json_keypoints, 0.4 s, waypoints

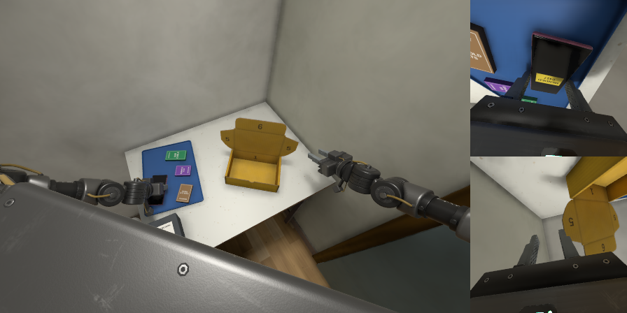R 644 -150 178, 65 58 -49, -66 75 0, 40. L 372 467 21, 47 18 -87, -35 94 0, 70. Base. Head 18 56. Camera 118 22 825, 53 17 -83, 30 -95 0
{"right": {"points": [566.0, -218.8, 236.9, 664.2, -172.3, 177.6, 624.2, -127.2, 177.4]}, "left": {"points": [315.8, 445.8, 125.3, 356.1, 509.0, 21.5, 387.2, 425.0, 21.1]}, "base": [0.0, 0.0, 0.000], "head": [0.309, 0.977]}

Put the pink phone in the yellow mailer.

{"right": {"points": [565.9, -218.5, 236.8, 664.0, -172.0, 177.5, 624.0, -126.8, 177.3]}, "left": {"points": [321.6, 436.6, 172.2, 366.0, 494.8, 68.3, 390.9, 414.6, 67.9]}, "head": [0.306, 0.977]}
